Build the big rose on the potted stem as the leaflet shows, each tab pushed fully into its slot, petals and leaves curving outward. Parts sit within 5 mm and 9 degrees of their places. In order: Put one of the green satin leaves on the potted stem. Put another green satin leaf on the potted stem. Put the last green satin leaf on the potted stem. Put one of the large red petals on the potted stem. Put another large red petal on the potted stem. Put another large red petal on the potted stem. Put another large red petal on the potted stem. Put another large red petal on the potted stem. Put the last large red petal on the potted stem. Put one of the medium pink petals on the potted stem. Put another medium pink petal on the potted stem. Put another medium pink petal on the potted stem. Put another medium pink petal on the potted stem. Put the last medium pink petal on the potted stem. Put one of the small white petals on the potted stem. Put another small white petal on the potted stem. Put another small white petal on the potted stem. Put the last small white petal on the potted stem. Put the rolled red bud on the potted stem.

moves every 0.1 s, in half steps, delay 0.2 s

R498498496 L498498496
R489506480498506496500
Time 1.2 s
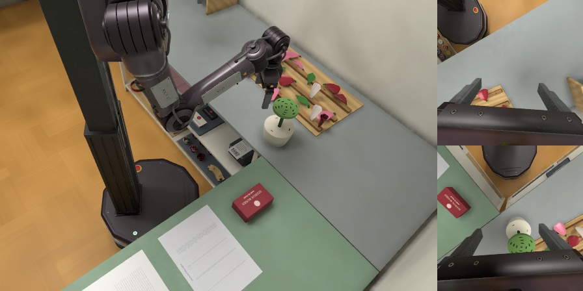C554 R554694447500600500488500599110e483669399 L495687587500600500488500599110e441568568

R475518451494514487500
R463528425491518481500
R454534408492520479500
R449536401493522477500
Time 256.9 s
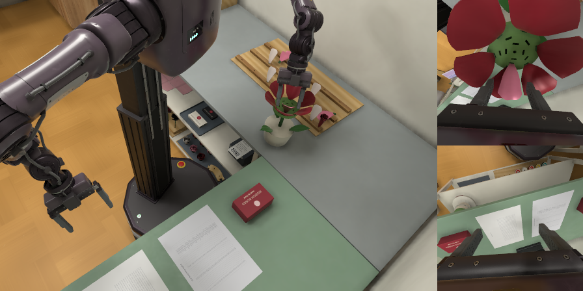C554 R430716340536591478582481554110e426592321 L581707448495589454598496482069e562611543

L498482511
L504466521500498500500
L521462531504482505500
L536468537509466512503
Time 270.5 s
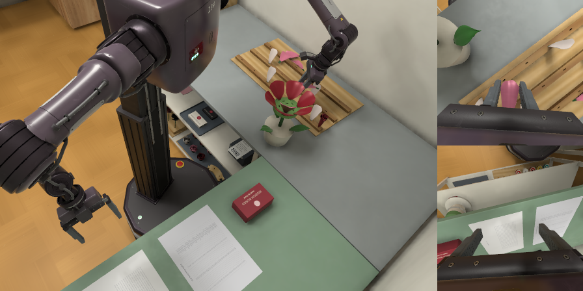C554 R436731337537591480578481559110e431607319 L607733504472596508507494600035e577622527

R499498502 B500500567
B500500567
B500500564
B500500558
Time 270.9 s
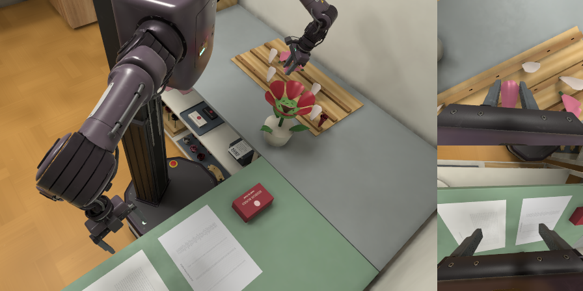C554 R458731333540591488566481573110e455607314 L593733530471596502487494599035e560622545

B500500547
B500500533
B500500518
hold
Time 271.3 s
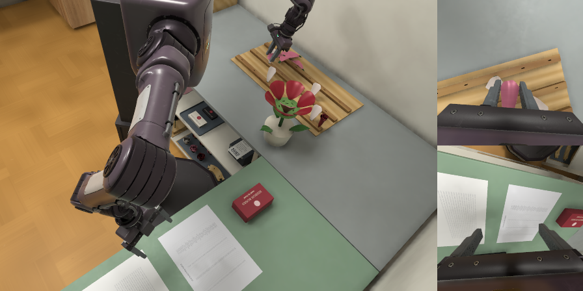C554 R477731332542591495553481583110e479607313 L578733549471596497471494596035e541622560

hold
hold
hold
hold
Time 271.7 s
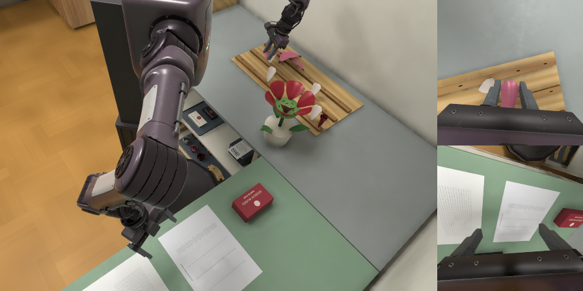C554 R479731332542591495551481584110e483607313 L576733551471596497469494595035e537622562

L473516496499508502500
L446532489497516505500
L425546486494520506500
L414554485493522508500
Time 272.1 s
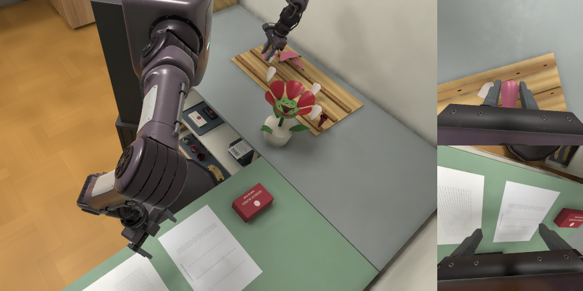C554 R479731332542591495551481584110e483607313 L572736550470595498474494596035e537623562

L412558484493524508500
L417560484493524508500
L427560485494520506500
L443558490497516505500e513524486
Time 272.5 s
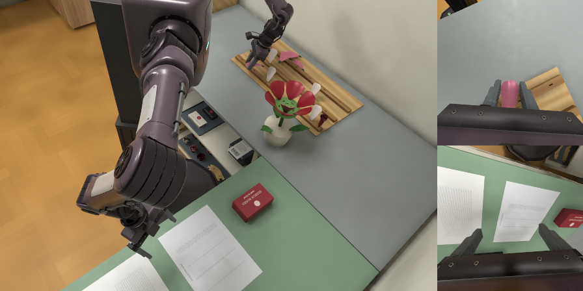C554 R478731332542591495551481584110e483607313 L553748547464593499491498600035e533627563

L466548494498510503500e516522484
L488538497e516520484
L496528500
L499518502
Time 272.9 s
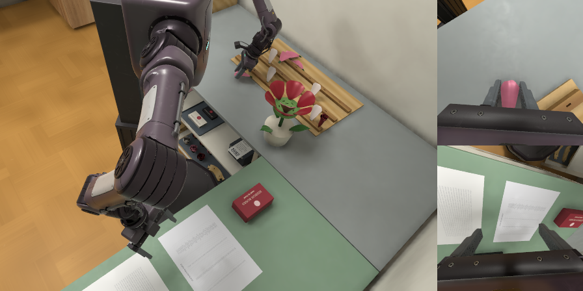C554 R479731332542591495551481584110e483607313 L543760545461592501502500600035e535632561

L500508500
hold
hold
L497500501
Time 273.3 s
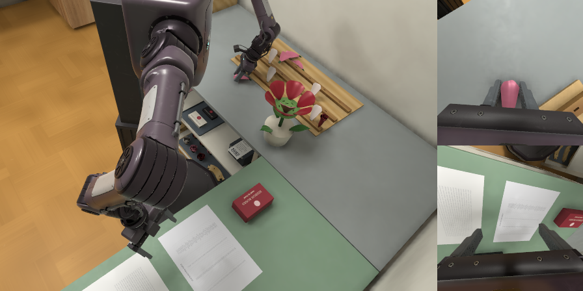C554 R479731332542591495551481584110e483607313 L543764545461592501502500600035e537635559

L497500501500500500536
hold
hold
hold
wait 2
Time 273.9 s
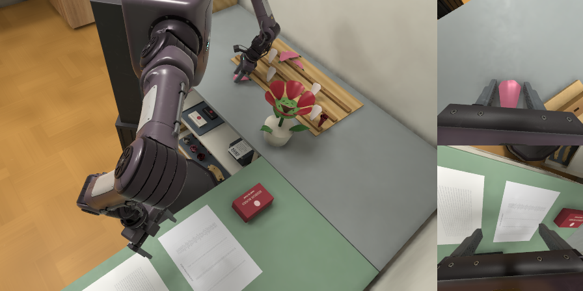C554 R479731332542591495551481584110e483607313 L543764545461592501502500600059e537635559

L500496500
L506480501
L512464500497504498500
L508464498486520492500
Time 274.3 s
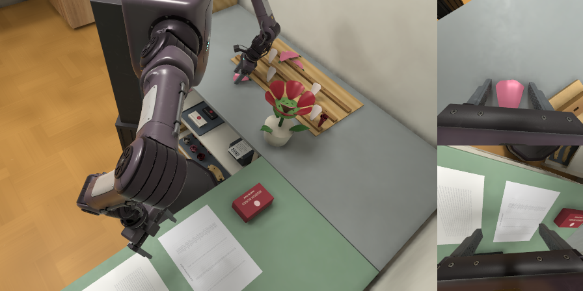C554 R479731332542591495551481584110e483607313 L543763545461592501502500600071e537635559

L501474498473538487500
L497480498467548481500
L495484497465552477500
L496486495467554474500e442482528
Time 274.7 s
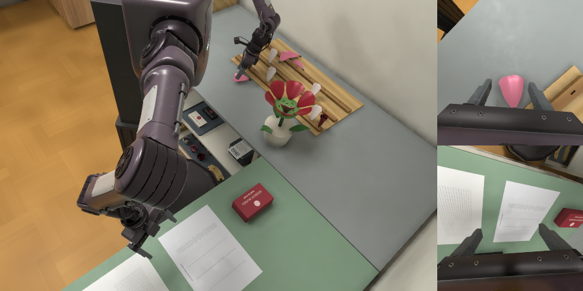C554 R479731332542591495551481584110e483607313 L545757544465594496517510598071e532629564

L496488495471554471500
L498488496474554469500
L499488495475552467500
L497490498479552465500
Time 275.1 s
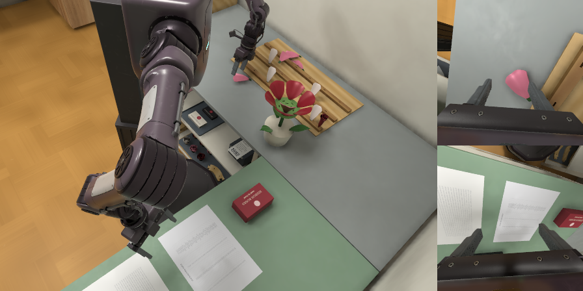C554 R479731332542591495551481584110e484607313 L544753543482597482563525574071e519625570

L497492498483554462500
L496494495486554460500
L497494498491552456500
L497494498495550453500
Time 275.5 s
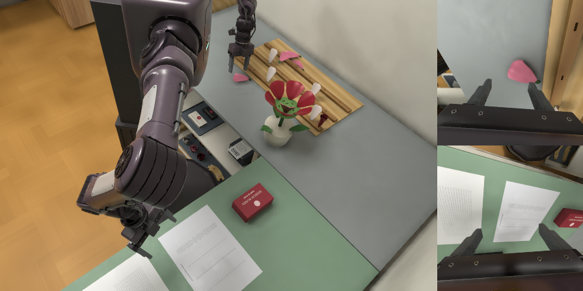C554 R479731332542591495551481584110e484607313 L544751542499596471592513538071e509621574

L498494499499550453500
L498496499506548455500
L497496501511546453500e494492503
L496498500515546451500
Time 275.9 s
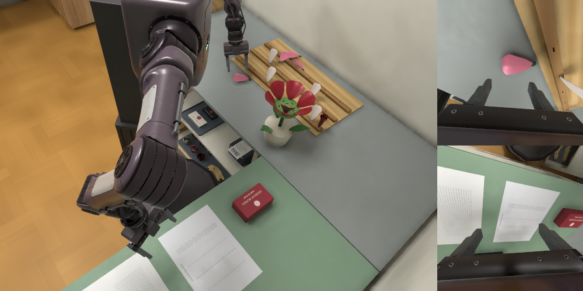C554 R479731332542591495551481584110e484607313 L544750542519592465598479499071e501618575

L496498500519544451500
L499500502526542452500
L498500503532540454500
L498502503535538456500
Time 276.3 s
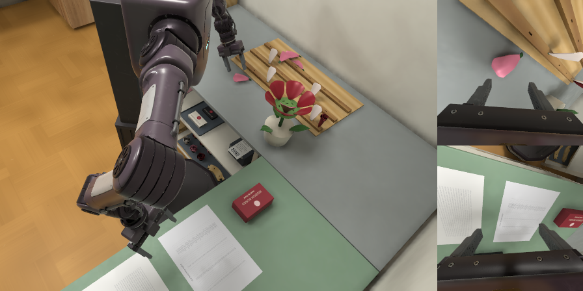C554 R479731332542591495551481584110e483607313 L544750542540585466578449463071e501617575

L498502503539536458500e520536493
L498504503542532460500e511544493
L496506502546530462500
L494508503553532461500
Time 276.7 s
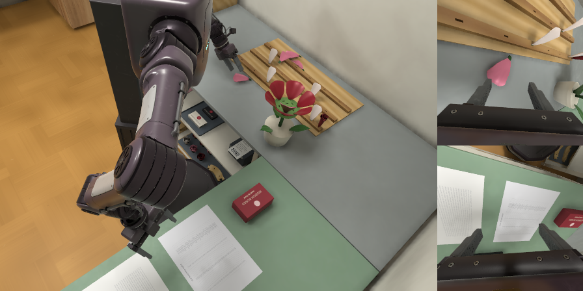C554 R479731332542591495551481584110e484607313 L543751543558577474544444430071e505623574

L495510504554528467500
L497512505555524470500
L495514504556522472500e491572476
L495516504547516479500e485560478
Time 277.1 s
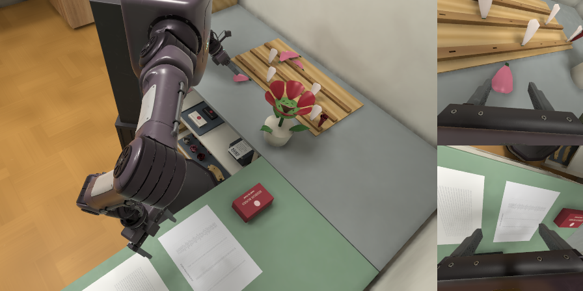C554 R478731332542591495551481584110e483607313 L543753544573567487512469406071e507635571

L495518504536512486500e486546480
L499510502520506493500
hold
hold
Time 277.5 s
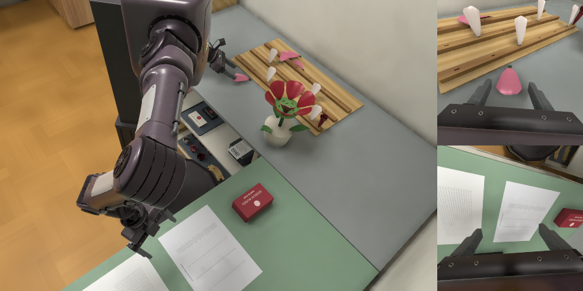C554 R478731332542591495551481584110e483607313 L542756545581558498498499400071e505648566

L500500500
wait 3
L499500502
hold
hold
L500500500
hold
L504506500
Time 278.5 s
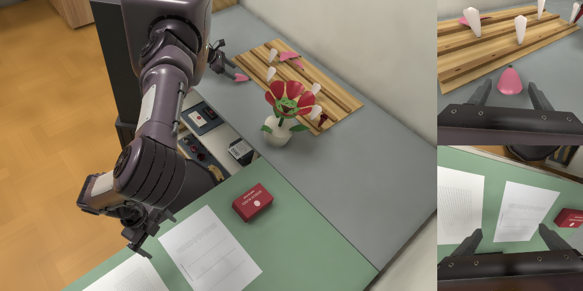C554 R479731332542591495551481584110e483607313 L542756545582558499498500400071e505649566

L511518502501498498500
L515526502501496498500
L513526501
L509520501
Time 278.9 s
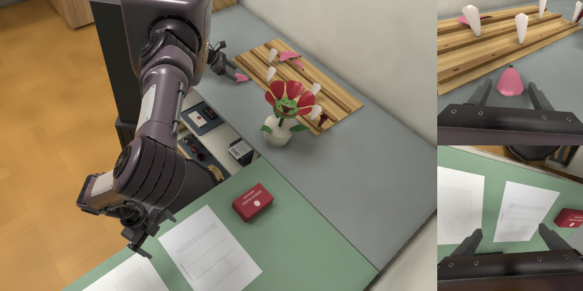C554 R478731332542591495551481584110e483607313 L544759545582557500499501400071e505651565

L506514501
L503510502
hold
hold
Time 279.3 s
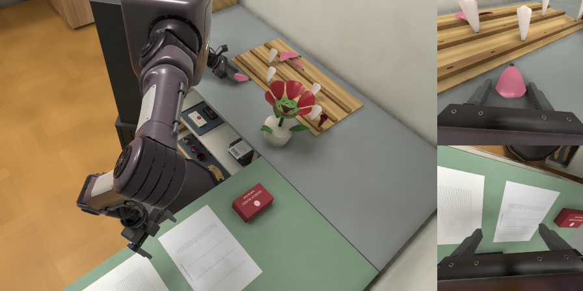C554 R479731332542591495551481584110e483607313 L546763545582557500500501400071e505654563

L498498499500500500464
hold
hold
L499500502
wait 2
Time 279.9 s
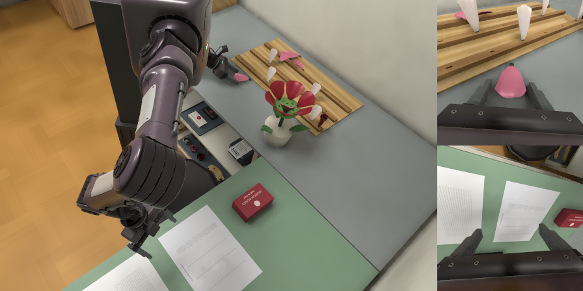C554 R479731332542591495551481584110e483607313 L546764545582557500500501400069e505655562

L497498501
L494488503
L489476507
L484466512
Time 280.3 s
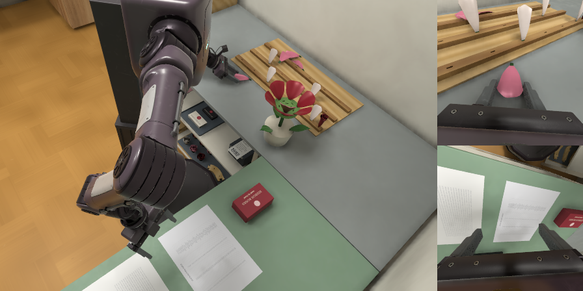C554 R479731332542591495551481584110e483607313 L546763545582557500500501400049e505655563

L484462512
L490474508
hold
hold
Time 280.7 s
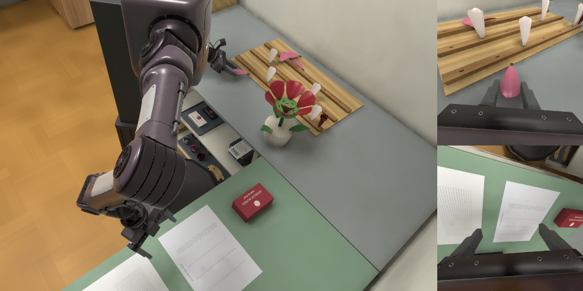C554 R479731332542591495551481584110e483607313 L543756547582557501500501400039e505649566

L500500500498500499496
hold
L498500499500500500500
hold
L500494500498500499505
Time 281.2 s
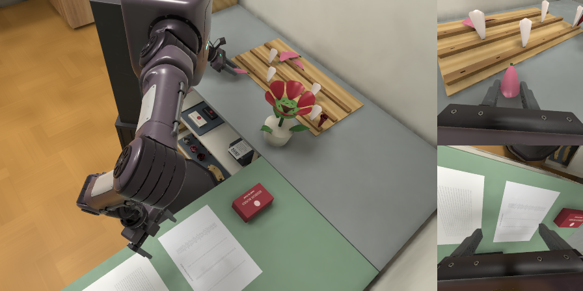C554 R479731332542591495551481584110e483607313 L543756548582557500500500400038e504648566

L505466503489496503500
L512436507476490505500
L521418500461486507500
L528412488447482511505
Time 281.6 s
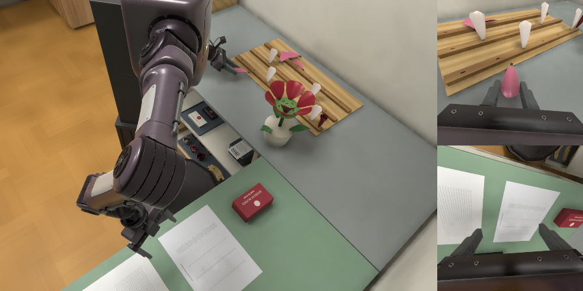C554 R479731332542591495551481584110e483607313 L544753548582558499502497400036e505645568

L529412478441480514500
L528416472440480516500
L528422468441480519500
L530428464442480524500
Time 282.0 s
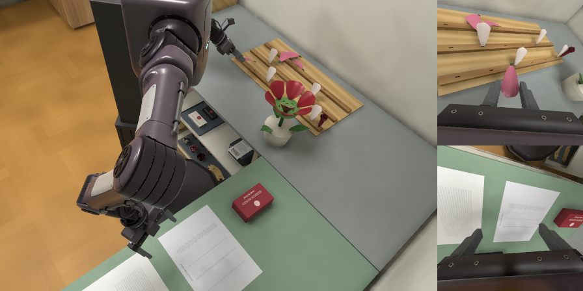C554 R479731332542591495551481584110e483607313 L549734546577563488517462409035e502620574

L529430462443482527500e461416487
L530432457444482528500e458430485
L530432453447480531500e466442483
L531434451449480535500
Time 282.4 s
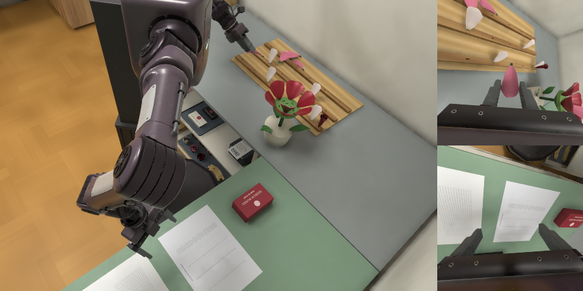C554 R479731332542591495551481584110e483607313 L556718538569567471539432437035e495599573

L530438448453482537500
L532440442455482541500
L534440439459480546500
L534442434465478549500
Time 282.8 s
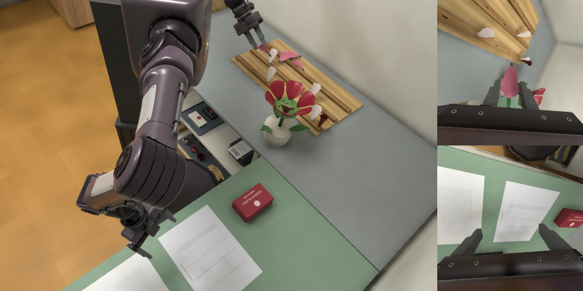C554 R479731332542591495551481584110e484607313 L563703526556569454565429473035e489589570

L535446428471476553500
L536450422477476556500
L537456417486472556500
L539462414496468555500
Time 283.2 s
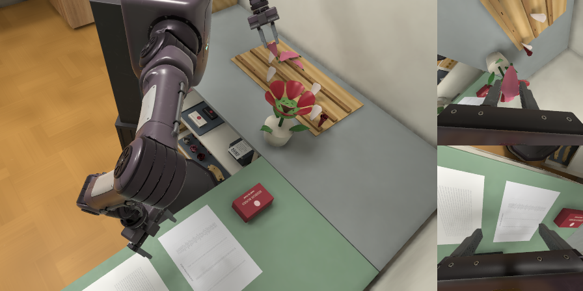C554 R479731332542591495551481584110e484607313 L571690511538573443589455503035e489590571

L537470420503468546500
L532480426509468540500e621642483
L531488423514464536500e643616454
L534496413521458531500e661568427
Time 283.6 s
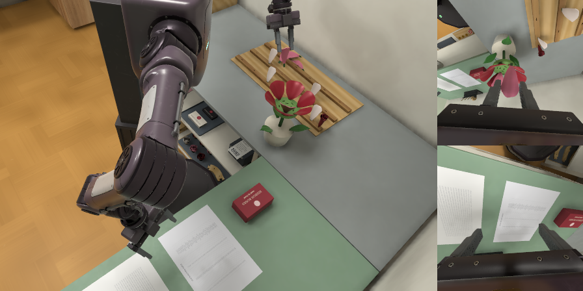C554 R479731332542591495551481584110e484607313 L579682492520581446596494526035e506613574

L536510407526454527500e660526408
L535524405528450519500e648490394
L530542409526452511500e625470385
L524560419523458504500e596466392
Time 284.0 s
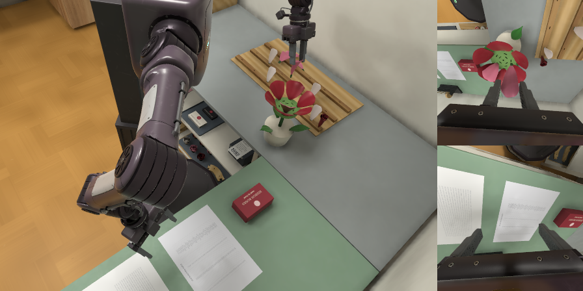C554 R479731332542591495551481584110e483607313 L587681473513592463583511555035e539630559

L515568439516466500500e566472407
L507564465508480498500e536480442
L502550485501492498500e516484472
L498526496
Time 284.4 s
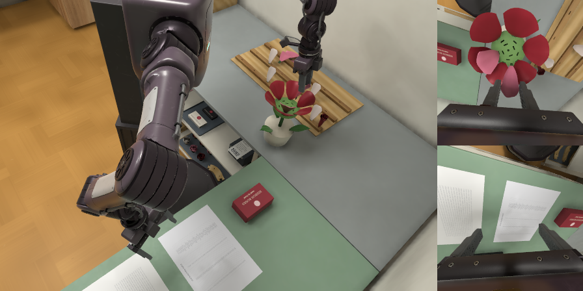C554 R479731331542591496551480584110e483607313 L593694455517597485560502580035e561623535

hold
L496502502500500500500
hold
hold
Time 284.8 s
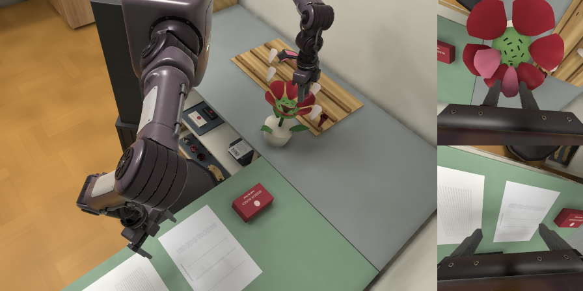C554 R479731332542591495551481584110e483607313 L594700452518597486557501582035e563621532

L496502500499500502500
L495506501e502494497
L495504501499502502500
L497500501
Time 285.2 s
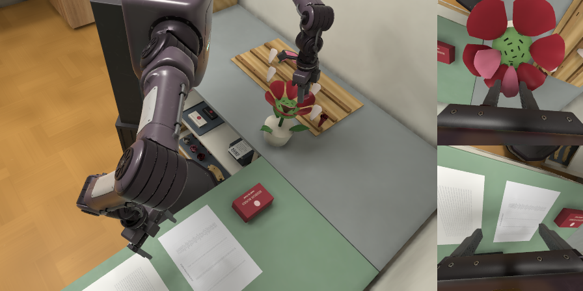C554 R479731332542591496551481584110e483607313 L593701452518597487557501582035e563622532

L499508502
L496516502e502496497
L496518502
L499516502
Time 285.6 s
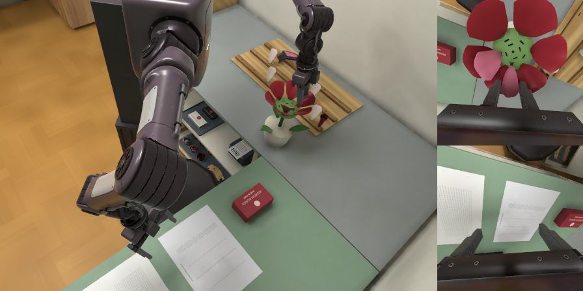C554 R479731332542591495551481584110e483607313 L593702452517598486558502581035e563621531

L499510502
L499502502
hold
hold
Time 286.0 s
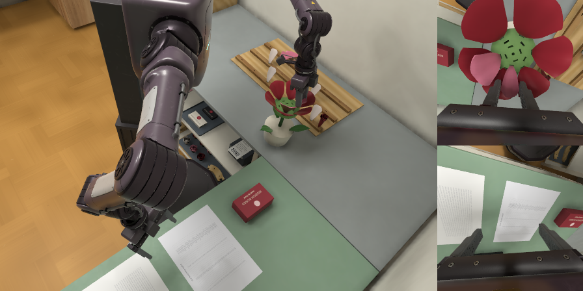C554 R479731332542591495551481584110e483607313 L593706452517598486558502581035e563621531

L500500504495500504490
L501498505492500507530
hold
hold
L497498501498500499500
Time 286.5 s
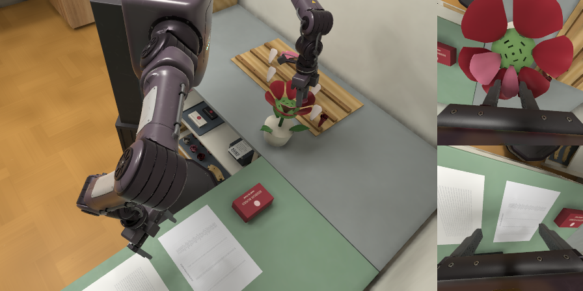C554 R479731332542591496551481584110e483607313 L593706452514598483558506581035e562621533

hold
hold
hold
hold
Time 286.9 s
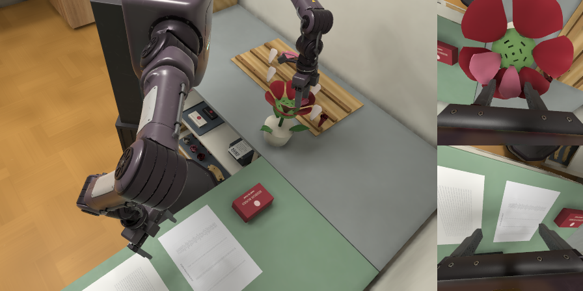C554 R479731332542591496551481584110e483607313 L594706452514597482558507581062e562622533

L496496502
L495484504
L494470506500500500460
L493458508500500500460
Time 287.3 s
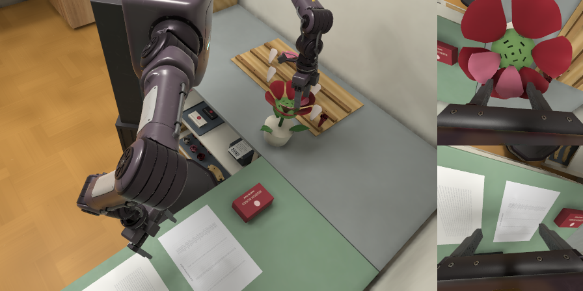C554 R479731332542591495551481584110e483607313 L593705453514597482558507581065e562621534

L494452506500500500460
L497454505e502472501
L499460502500500500467e502468497
L499474502e501476498
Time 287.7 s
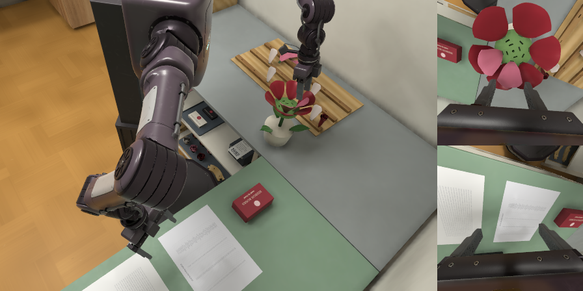C554 R479731332542591495551481584110e483607313 L593696453514597482558507581047e561618535

Le502494497
hold
hold
hold
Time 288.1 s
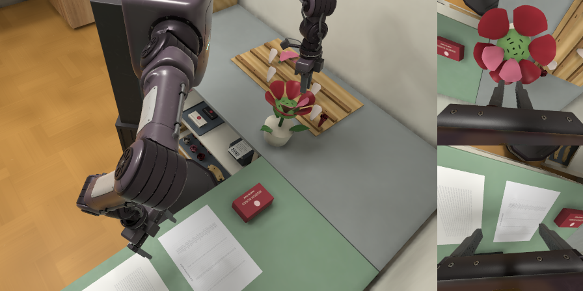C554 R479731332542591496551481584110e483607313 L593691453514597482558506581021e561613535

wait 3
L498498503
hold
L498498503
hold
hold
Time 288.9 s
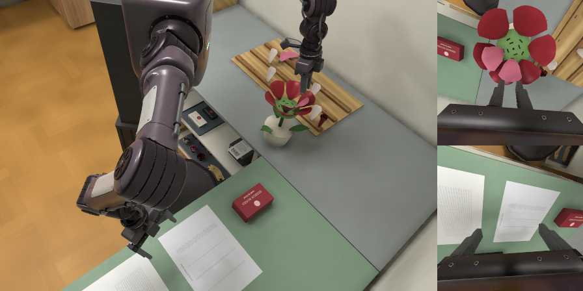C554 R479731332542591495551481584110e483607313 L593691453514597482558506581021e561614535

B500500496
B500500485
B500500470
B500500455
B500500444
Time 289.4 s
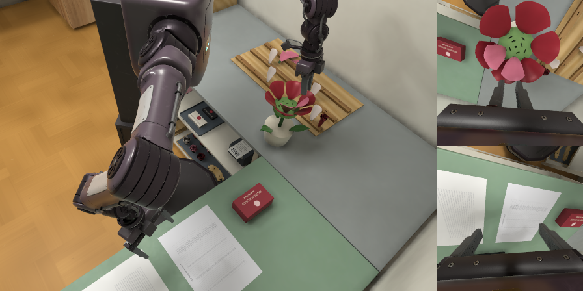C554 R475731332542591494554481582110e481607313 L593691450514597482560506579021e563614534

L497498501 B500500436
B500500432
B500500432
B500500437
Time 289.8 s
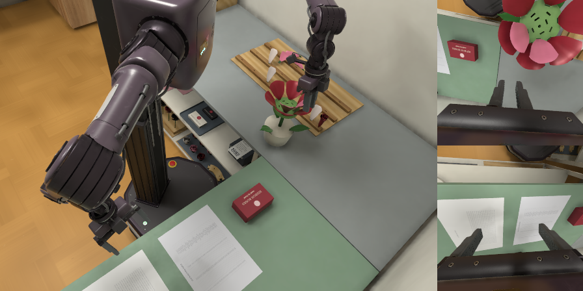C554 R454731333540591487568481571110e459607313 L592691428510597479574506567021e576614517

B500500445
B500500456
B500500470
B500500485
